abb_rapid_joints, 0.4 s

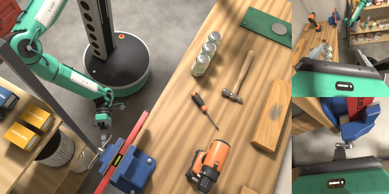R joints 63 82 -117 99 -19 -79 -123, 457 -733 20, 56 -82 -15, 0 -18 98, 0. L joints 55 24 -29 118 -88 85 -32, 495 8 366, 0 -85 -53, -95 16 -25, 110. Torso joints 734. Camera 657 -832 937, -16 37 -91, 87 49 5
T_ROB_R: MoveAbsJ [62.8,81.6,-117.4,98.8,-18.7,-78.9,-122.6], vmax, fine, tool0;
T_ROB_R: g_MoveTo 0.0;
T_ROB_L: MoveAbsJ [54.6,23.7,-29.2,117.5,-88.5,85.0,-31.8], vmax, fine, tool0;
T_ROB_L: g_MoveTo 110.0;
Set_torso [733.9];

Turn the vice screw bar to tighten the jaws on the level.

T_ROB_R: MoveAbsJ [67.2,89.2,-112.5,106.0,-18.2,-75.5,-131.9], vmax, fine, tool0;
T_ROB_R: g_MoveTo 0.2;
T_ROB_L: MoveAbsJ [54.5,23.7,-29.2,117.7,-88.5,85.0,-31.7], vmax, fine, tool0;
